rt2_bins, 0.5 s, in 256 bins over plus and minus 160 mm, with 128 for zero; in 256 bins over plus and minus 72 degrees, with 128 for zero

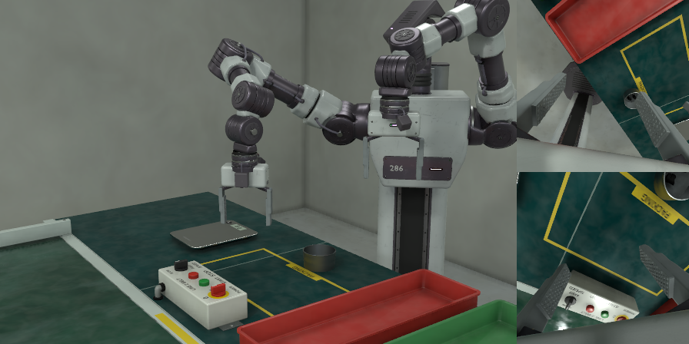R 380 -423 898, 0 0 -100, 0 100 0, 104. L 441 -70 1042, 0 0 -100, 0 -100 0, 104. Camera 1876 -83 1385, -95 -20 -23, -20 98 -2

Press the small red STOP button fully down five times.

0 128 128 126 128 128 128 0 128 128 126 128 128 128 0
